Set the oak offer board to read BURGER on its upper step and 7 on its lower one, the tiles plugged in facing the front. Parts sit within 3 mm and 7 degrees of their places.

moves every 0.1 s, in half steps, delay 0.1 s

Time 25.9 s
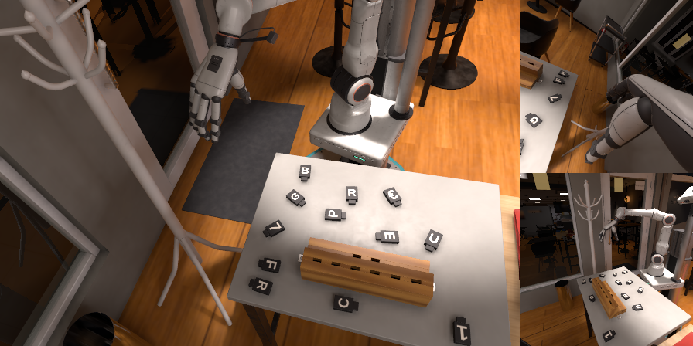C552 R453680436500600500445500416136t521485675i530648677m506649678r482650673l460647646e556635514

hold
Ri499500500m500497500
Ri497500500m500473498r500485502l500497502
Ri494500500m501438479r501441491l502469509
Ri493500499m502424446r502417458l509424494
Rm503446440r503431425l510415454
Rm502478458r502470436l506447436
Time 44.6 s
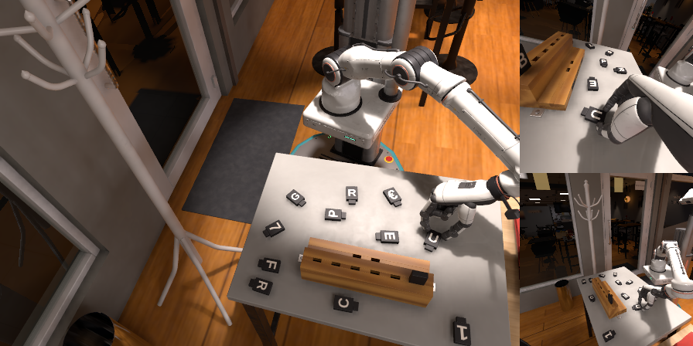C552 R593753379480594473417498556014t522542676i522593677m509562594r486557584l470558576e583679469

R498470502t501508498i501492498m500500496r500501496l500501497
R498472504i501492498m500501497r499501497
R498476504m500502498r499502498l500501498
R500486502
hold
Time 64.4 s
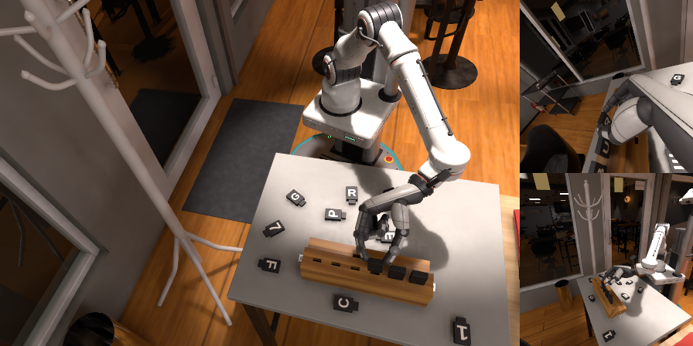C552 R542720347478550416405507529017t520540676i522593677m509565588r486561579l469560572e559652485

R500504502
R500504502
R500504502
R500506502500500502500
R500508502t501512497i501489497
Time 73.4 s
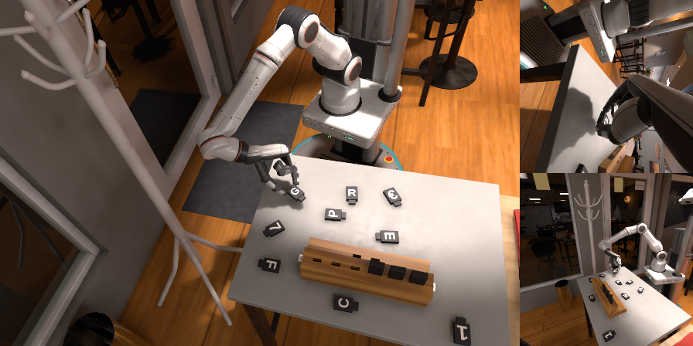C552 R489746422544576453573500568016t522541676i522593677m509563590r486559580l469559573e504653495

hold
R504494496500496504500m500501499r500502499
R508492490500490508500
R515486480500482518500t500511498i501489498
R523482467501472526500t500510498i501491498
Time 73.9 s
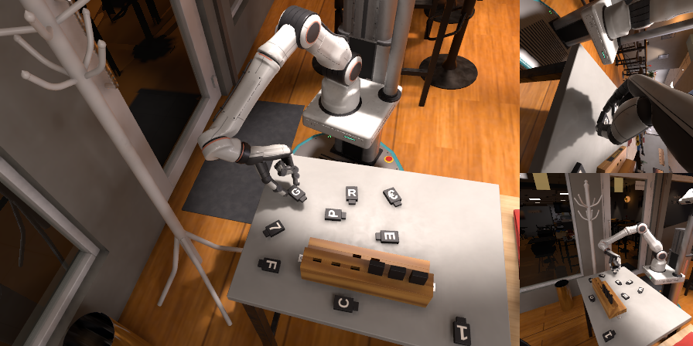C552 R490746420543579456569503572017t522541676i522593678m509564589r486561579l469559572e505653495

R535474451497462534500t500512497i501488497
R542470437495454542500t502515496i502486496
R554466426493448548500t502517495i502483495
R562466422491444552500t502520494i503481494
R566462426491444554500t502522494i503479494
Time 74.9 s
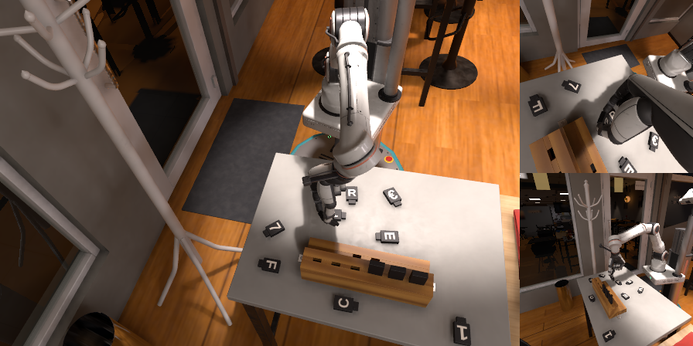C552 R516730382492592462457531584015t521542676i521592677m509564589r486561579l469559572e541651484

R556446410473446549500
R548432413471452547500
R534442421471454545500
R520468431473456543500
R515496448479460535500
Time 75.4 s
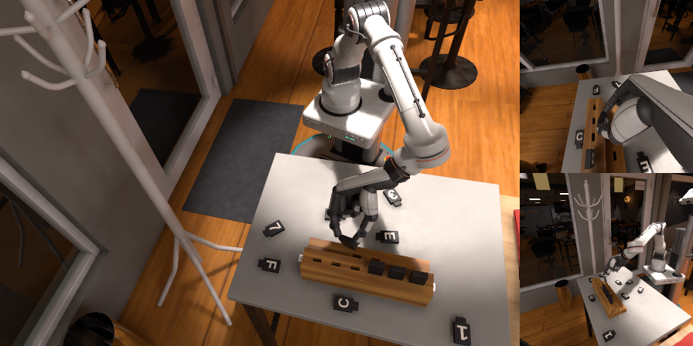C552 R527716357479573435413517546015t521542676i521592677m509564589r486561579l469559572e552649487

R515516464487468524500
R511518478490476516500
R506514490494484510500
R500508500
Rt501520494i503480494
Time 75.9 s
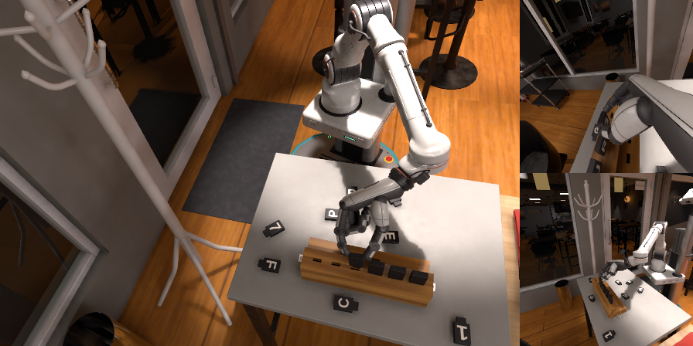C552 R531719350483565426404506527015t521542676i521592677m509564589r486561579l469559572e553649488

Rt501512497i502488497l500501500
Rt501509498i502491498
hold
hold
R498496504
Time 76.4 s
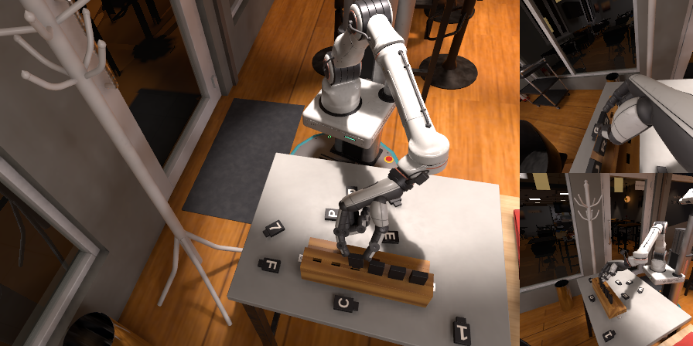C552 R530719350483565426404506528016t521541676i522593678m509564589r486561579l468560572e553649488

R496496504
hold
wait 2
R500500502
R498504502500504500500
R498504502
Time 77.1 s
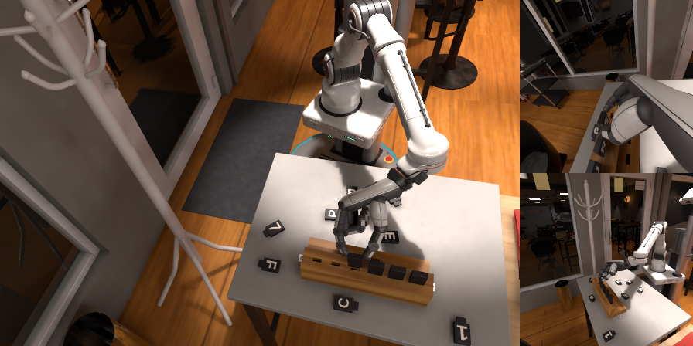C552 R530719350483565426404507528017t521541676i522593678m509564589r486561579l468560572e553649488

R500504502
R500504504
R500506504
R500504502
R500506502
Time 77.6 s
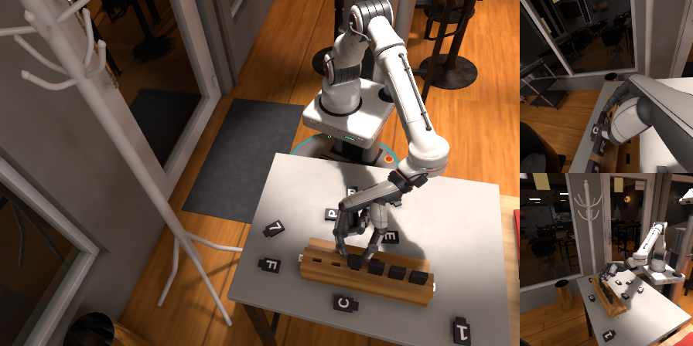C552 R530722350482565426405506529017t521541676i522593678m509564589r486561579l468560572e553649487

R500506502
R502508502500500502500t501511497i501489497
R502510502t501514497i501487497
R502512502502500502500t501516496i502484496
R500512502t501518495i502482495
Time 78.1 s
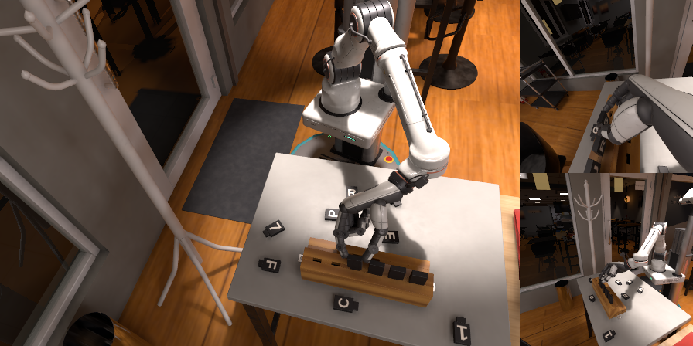C552 R530722350481565426405505529016t522541676i522593678m509564589r486561579l468560572e553650486

Rt501520495i503479494
R498508502500500500500t500523494i503477493
hold
Rt500522493
R500506502t500517495i502483495
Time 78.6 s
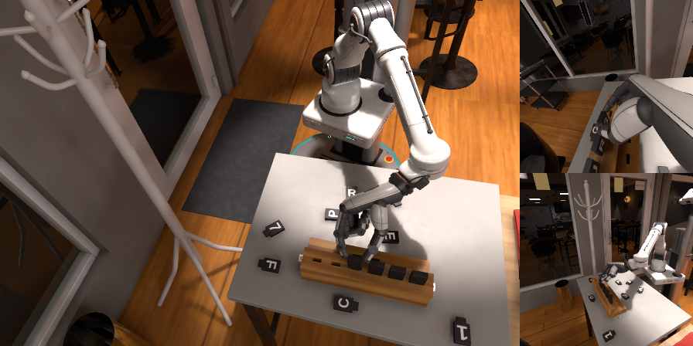C552 R530723350481564426404505529015t522542676i522593678m509564589r486561579l468560572e553650486

R500502502t500506499i501494499
R500498504t500499500i500501500
R500494504t500499500i500501500
R500490502t500498500i500501500
R498484502t500498500i500502500
R494478504t500496500i500503500
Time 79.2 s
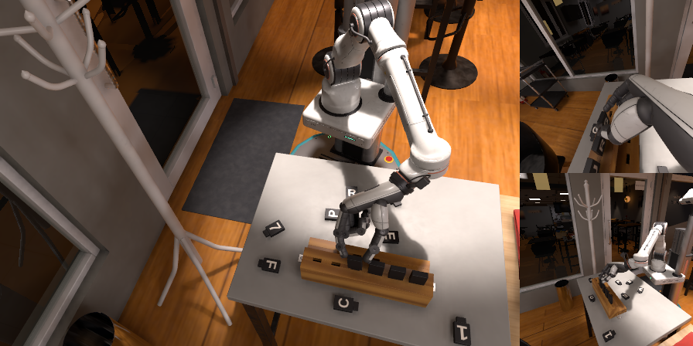C552 R530721350481565426404505529020t522539676i522596678m509564589r486561579l468560572e553650487

R484474508500498504500t500496500m500499502r500499501l500499501
R474476511500498506500t500496500m500499508r500498506l501498505
R466484515500498506500m500497510r500498505l501497507
R464494515500498506500m500498510r500498509l501499504
R476502511t499499500m500500503r500500505l501498505
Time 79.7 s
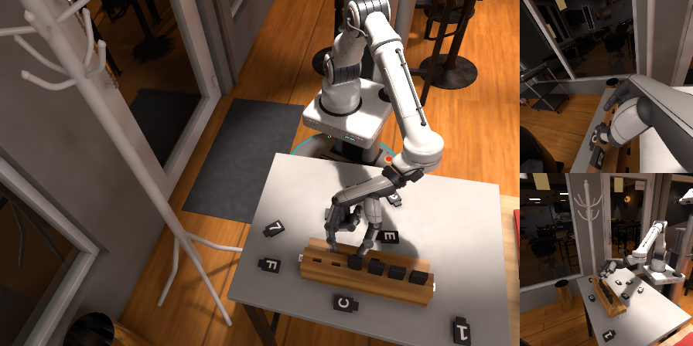C552 R523717352479564426404500527024t522534676i522599678m509561599r486559586l469557578e551647490

R492508504m500500503r500501505l501498504
R500512502i499500500m500500503r500500503l501499505
R504514504m500500503
R504514504m500500503r500499502l500500502
R504516504m499501503r500499502
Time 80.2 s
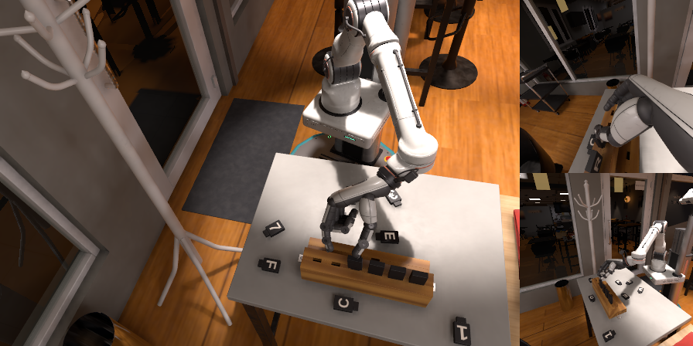C552 R523719353479564426404500527024t525534676i521599678m509561603r486558592l470556584e551647490

R504520504t495499501
R502520504t493499501
R500516502t492499500
R500510502t491500500
Rt490500499
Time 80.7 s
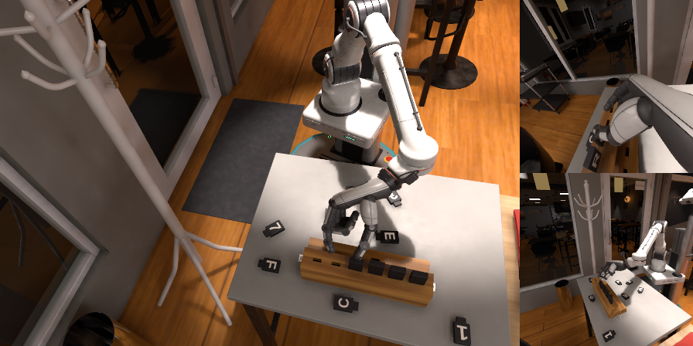C552 R524722353479563426404501527025t526534677i521599678m509561605r486558593l469555584e551647490

Rt490500499
Rt489499499
Rt489496500i500502500
R500500504
R502492504500500500500t489495500
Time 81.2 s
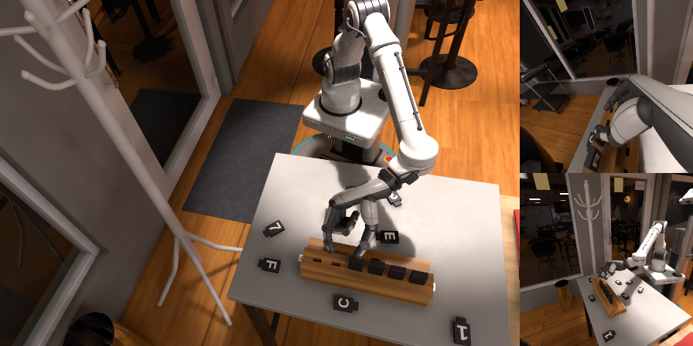C552 R524721353479563426404501528026t522534677i521601678m509562605r486558593l469555584e551647490

R502486504
R502482504502498502500t495496500
R508476506510490506500t505500500
R514478512522482511500t507501500
R524486517533474519500t507502500
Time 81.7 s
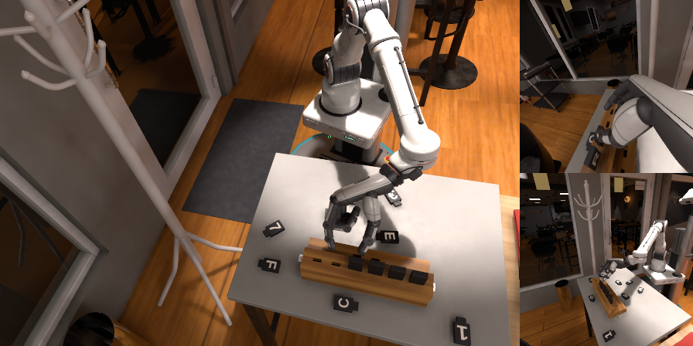C552 R526717354482569430402494520030t518530677i521601678m509562605r486558593l469555584e551646493

R533498521539468523500t503501500
R543514523545462527500
R547526525547458529500
R553534527549456531500
R555536529551456533500
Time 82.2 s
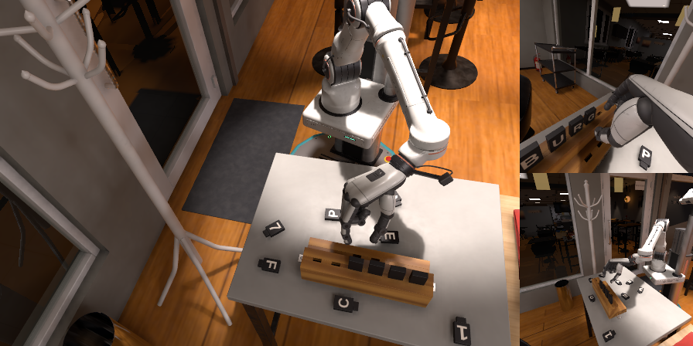C552 R538723362481589458408469476029t521531677i521601678m509562605r486558593l469555584e553644496

R557536528551456531500
R557538526549454529500
R555538527547454531500
R557542528547454531500
R559542530549454531500
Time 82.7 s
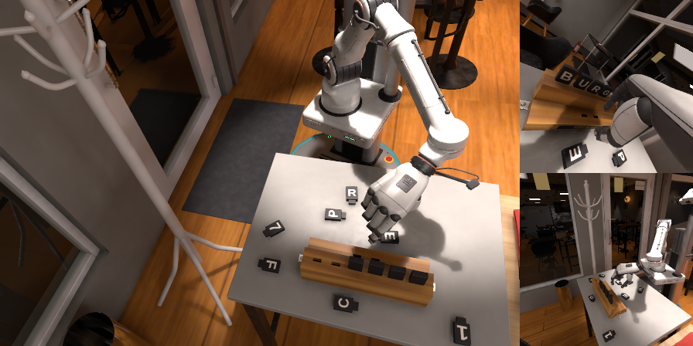C552 R553734371463593490440468426029t521531677i521601678m509562605r486558593l469555584e558645495

R557544530547454531500
R551542525543456527500
R542540517539460523500
R532534509531468519500
R522530505522476513500
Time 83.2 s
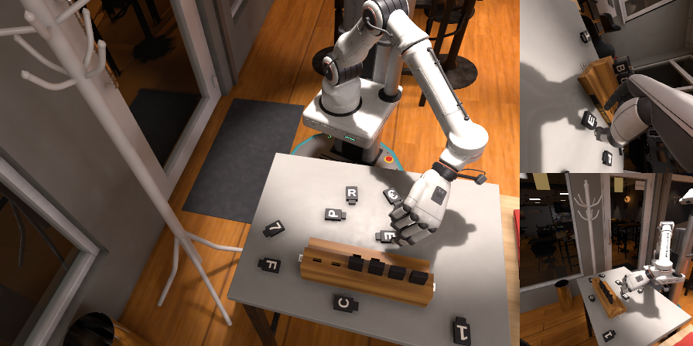C552 R565745377440580506480492402029t521531677i521601678m509562605r486558593l469555584e564649491

R516520504516482508500
R508512502510488504500
R502502502
R500498502500500500500
hold
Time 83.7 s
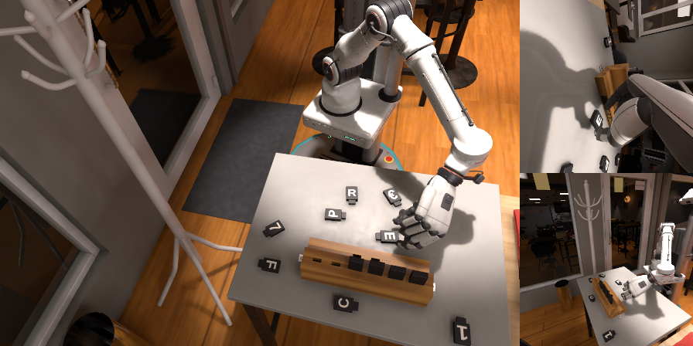C552 R567749377436576507490500401029t521531677i521601678m509562605r486558593l469555584e565650490

hold
hold
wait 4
R500508498
R500518496498498498500
R498522498
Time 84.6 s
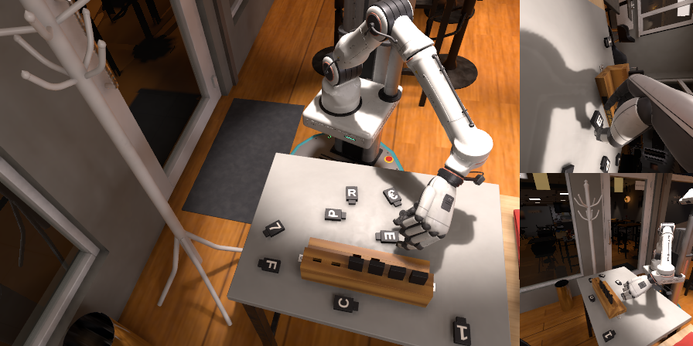C552 R567750377436576507490500401029t521531677i521601678m509562605r486558593l469555584e566651489

R498520502t500503500i500497500
R500516502t500505500i500495500
R500512502t500505500
Ri500496499
Rt502508498i501491498m500500496r500500497l501501497
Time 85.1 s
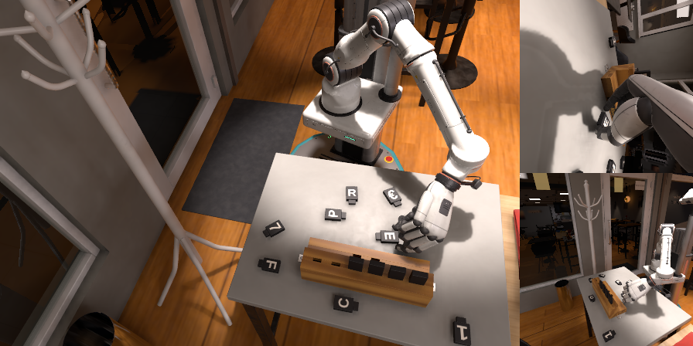C552 R567754376436577506491499400023t520535677i522598678m509562605r486558593l469555584e566652488

Rt502513497i501486497r500500496l501501496
Rt503520495i503481495m500500495r500500496
Rt503521495i503479494m500500495r500500496l501501496
R498492502t503521494i503479494r500500496
R498484504t502521494m500500496r500501496l501501497
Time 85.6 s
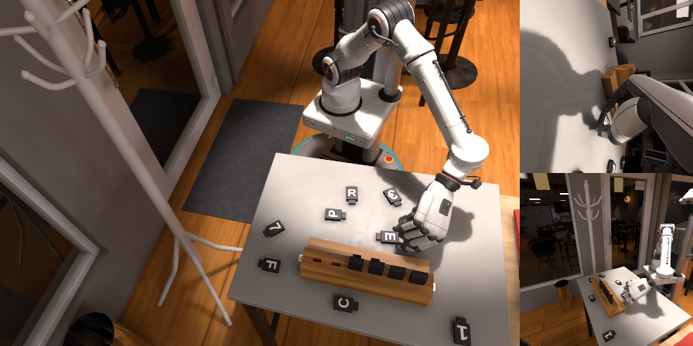C552 R567754376436577506491499400015t521540676i523592677m509562597r486558587l470557578e566652488

R498474502t502519495i502482495m500500496r499501496l500501497
R498470502t501511498i501488497m500500496r499501496l500501497
R500470502t501507498i501492498m500500496r499501496l500501497
R500474502m500501496r500501497l500501497
R500484502r500502497l500501498
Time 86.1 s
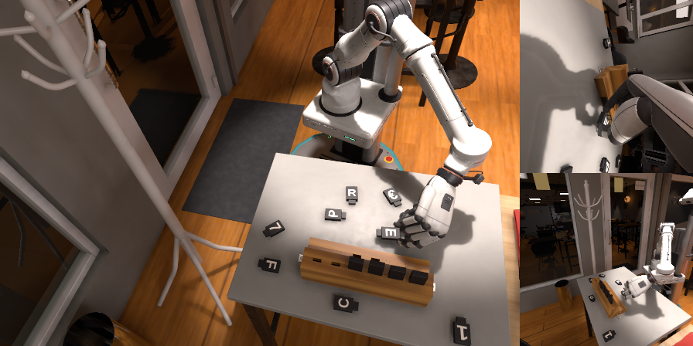C552 R567748376436577505491499400016t521540676i522592677m509562592r486559582l469559574e565650490

R498494502t501509498m500502498
hold
hold
R494494500498504498500
R488488498492508496500
R476480495486516492500
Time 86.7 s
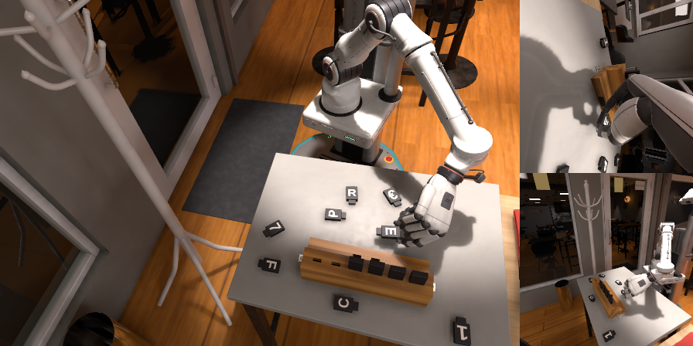C552 R566746376438578506488497401017t521540676i522592677m509564589r486560580l469560572e564650490

R466472491480524489500
R454462485472530485500t501510498i501490498r499501499
R442454484463538481500
R434450484457544479500t501512498i501488497
R427448482453546477500t502515497i502485496
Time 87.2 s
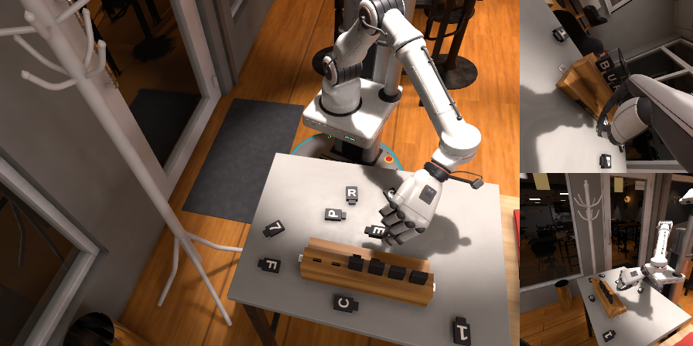C552 R553736371453588498455474415017t521540676i522592678m509564589r485561579l469560572e559647493

R425446480451548477500t501518496i502483495
R425446480449548475500t502520495i503480494
R429450482449546475500t502522494i503478493
R430452484449546473500
R431458482449544473500
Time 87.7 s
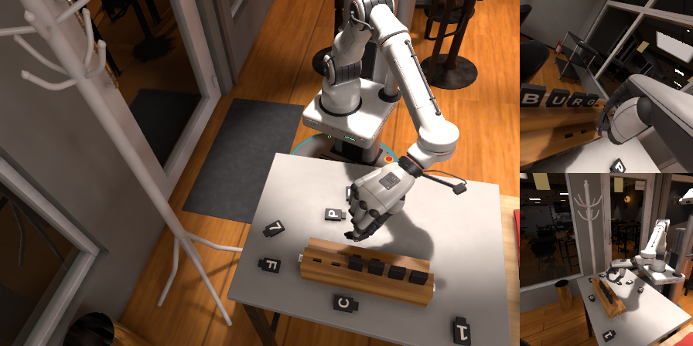C552 R534723364470591472416461462016t521541676i522592677m509564589r485561579l469560572e553645495

R433462480447542473500
R437468482447542471500
R444478484449540469500
R458494483453536469500
R472508485457532469500
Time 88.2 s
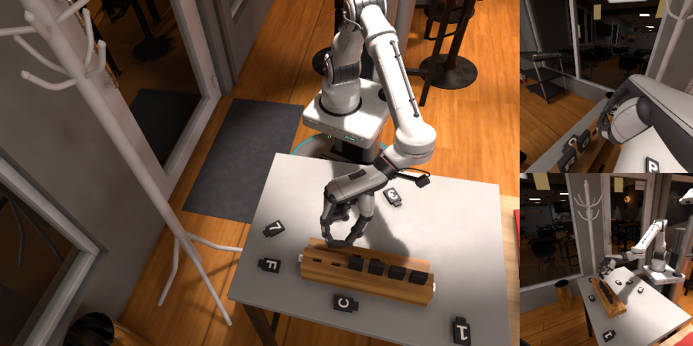C552 R518716356479577440402483512016t521541676i522592677m509564589r485561579l469560572e549645493

R490514490467524475500
R496514494473518481500
R500512498482512484500
R500508500490506490500
R500502502496502496500
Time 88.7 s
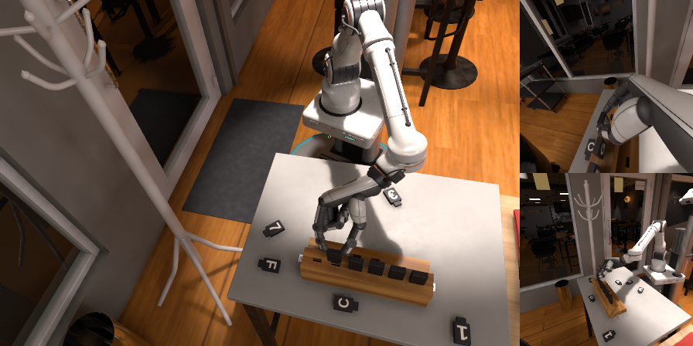C552 R517719353481565427404505529016t521541676i522592677m509564589r485561579l469560572e548646491

Rt501518495i503481494
Rt501511497i502488497m500500499r500501499l500500499
Rt501508498i502492498
Rt501508498
Rl501500500
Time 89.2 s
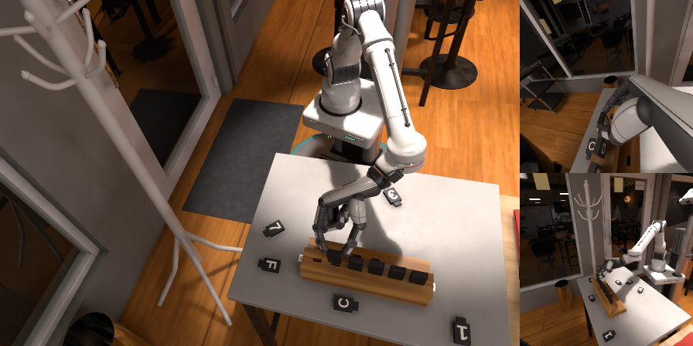C552 R517719353481566427405505529017t520540676i522592677m509564588r485561579l468560571e548646491

R500496504m500500501
hold
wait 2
R500500502498502500500
R502504504496504500500
R502506504
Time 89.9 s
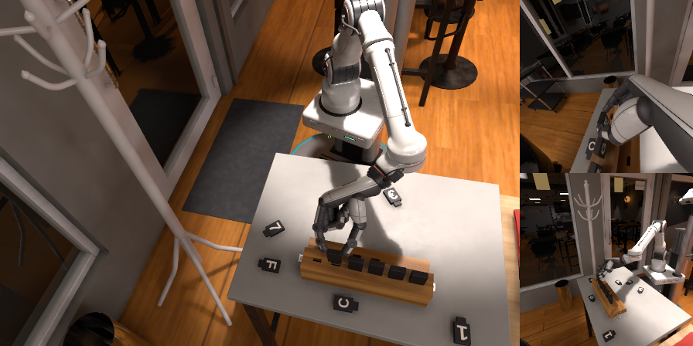C552 R517719353480565426405506530017t520540676i523592677m509564589r486561579l469560571e549647491

R500506502
R498506502
R498504502
R498504504
R500504504
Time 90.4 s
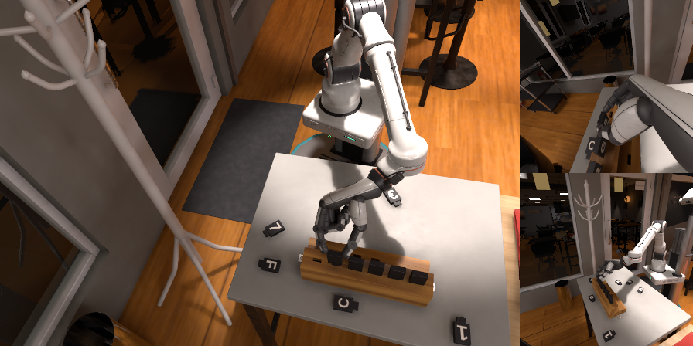C552 R517722353480564426405506531017t520540676i523592677m509564589r486561579l469560571e549647490

R502506502500500502500
R502508502t501511497i501489497l501500501
R502510502502500502500t501514497i501486497
R500512502t500516496i501484496
R500512500t500518495i502482494
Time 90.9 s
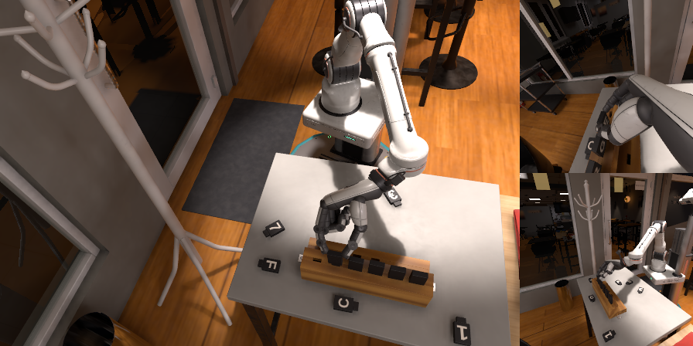C552 R518723353479564426405504531016t522540676i522592678m509564589r486561579l469560572e549647489

Rt501521494i503479493
Rt501522494i503478493
Ri503479494
Rt500517496i502484496
R500502502t500506499i501495499
R500498502500500500500t500499500i500500499l500500501
R498494502t500498500i500501500l500500501
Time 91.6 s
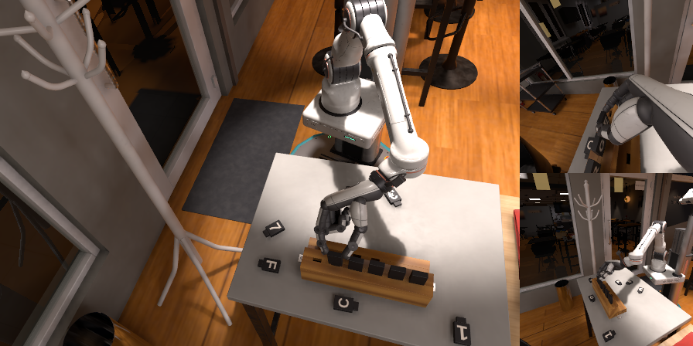C552 R518723353479564426405504531017t522540676i522593677m509564589r485562579l469560572e549648489

R498490502t500498500i500501500l501500500
R498482502t500497500i500501500l501500500
R496476504i500501500
R486476508500498502500t500498500m500500501r500500501
R474476513500496504500t500498500i500503500m500499507r500499502l500500504
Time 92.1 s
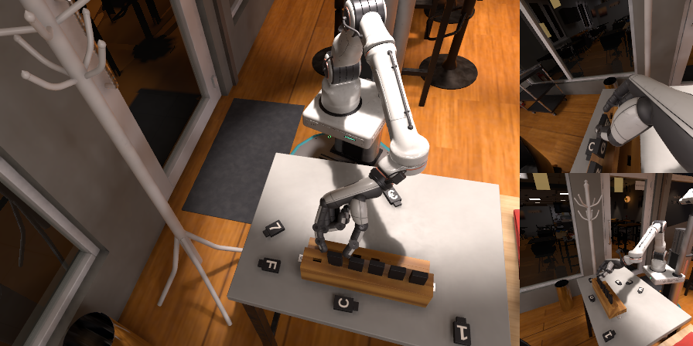C552 R517719354479564426405503530022t522536676i522595677m509564589r486561579l469560572e549646491

R466484515500496504500i499503500m500497510r500497509l501497507
R464494513500496504500t500498501i499503501m500498511r500498505l501496509
R476506511m500500508r500498508l501498505
R494508506r500498507l501500502
R502510504m500500503l501500502
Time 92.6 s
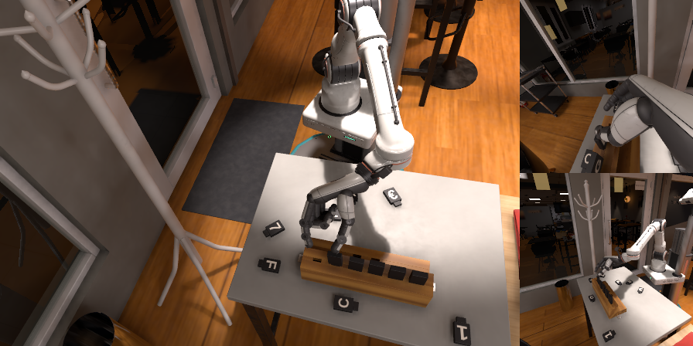C552 R510718356479564426404501528025t521534677i521599678m509562603r486557590l469556581e546645494

R504510502m500500503r500500503l501499503
R504512504m500500502l500500502
R504516504t497499500r500500501l501500502
R504518504t495499500
R504520502t492499499
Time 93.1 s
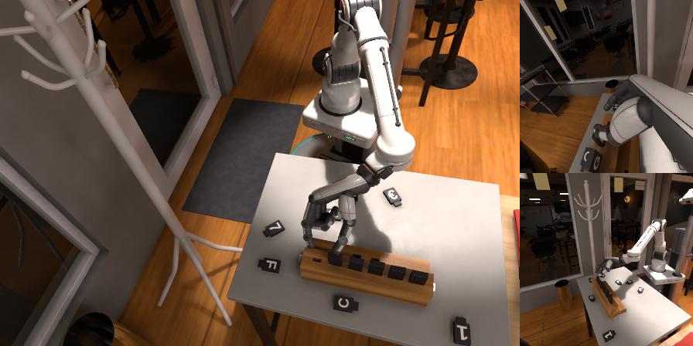C552 R511721356479563425404501528024t527535677i521599678m509561605r486557594l470556585e547645494

R500516502t491499499
R498512504504500502500t490499499
Rt490499500
Rt490499500
R498508502t490497500i500502500
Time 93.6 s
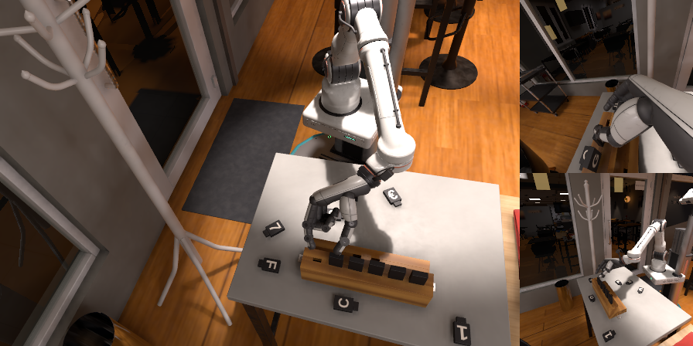C552 R511721356479564426404501527025t524534676i521599678m509561605r486557594l470556585e547645493

R500502502500500500500t490496500
R500494502t490496500
R500488504t491496500
R502482508t494496500
R509480524502500498500t502499500
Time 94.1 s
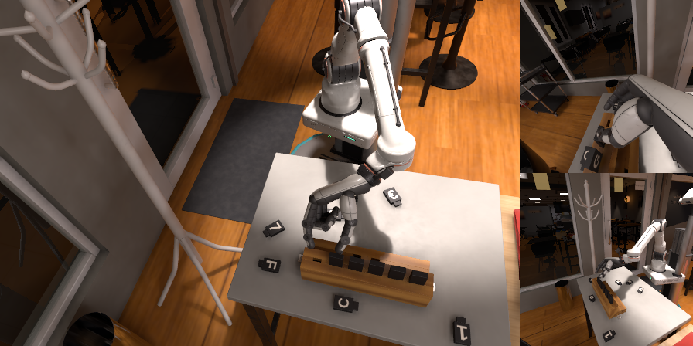C552 R511720356480564426404501528030t514530676i522601678m509562605r486557594l470556585e547645494

R515484544506498496500t507501500
R524502567512496496500
R532518583518496496500
R541534595524494495500
R543546599526492495500t501501500
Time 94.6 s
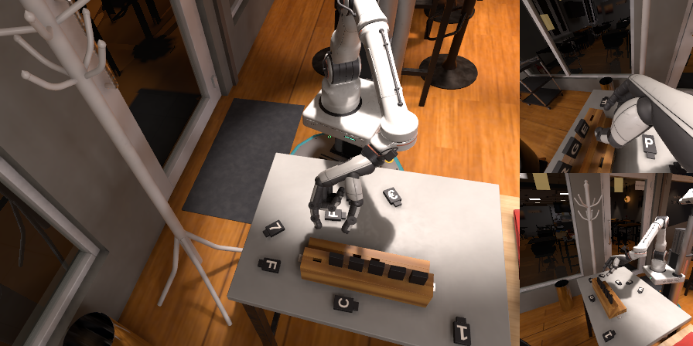C552 R518721373484571432403502525030t520530676i522601678m509562605r486557594l470556585e547640505

R543552603526492495500
R543554607528492495500
R543554607528492495500
R541552601526492495500
R539550595524492495500
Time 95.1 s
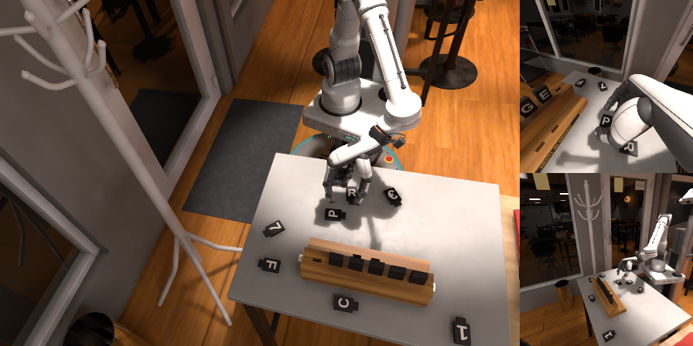C552 R532737404492587451401500517029t521531676i522601678m509562605r486557594l470556585e546635522

R532546583522492495500
R524538567520494495500
R517530554516494498500
R513520536512496498500
R507512522508498498500
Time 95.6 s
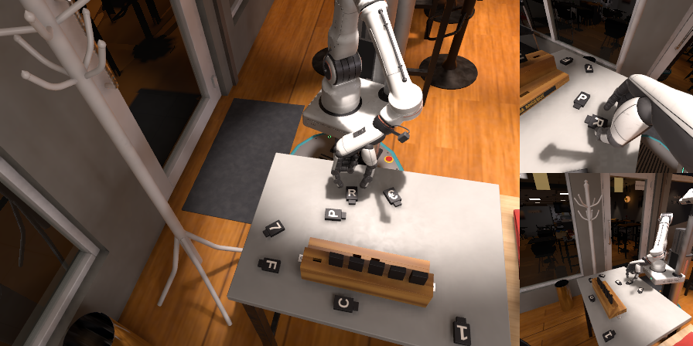C552 R539747422496593464401500511029t521531676i522601678m509562605r486557594l470556585e545634529

R502506510
hold
hold
R498498500
hold
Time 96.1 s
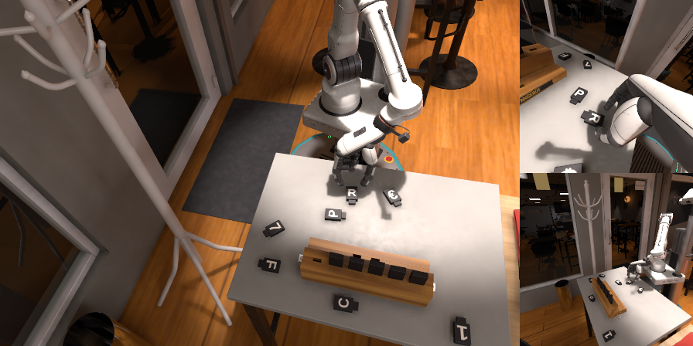C552 R539748423496594466401500511029t521531676i522601678m509562605r486557594l470556585e545634529

hold
R498500500
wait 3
R498506502
R498514502500500502500
R498520502
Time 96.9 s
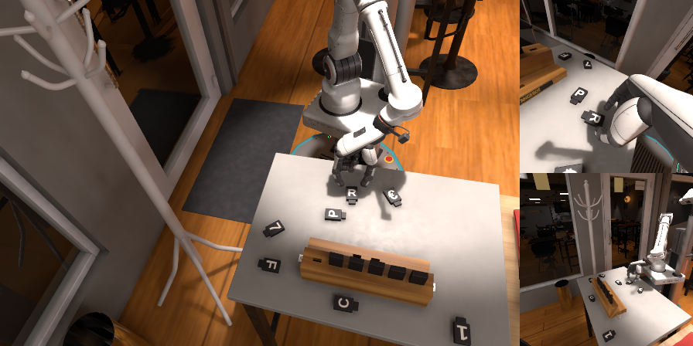C552 R539749423496594466401500511029t521531676i522601678m509562605r486557594l470556585e545635527

R498522502t500502500i500496499
R498518502t500504500i500495499
R498510502t500504500
R498504502t500499500i500501500
Rt500505499i500496499m500500499r500500499l500500499
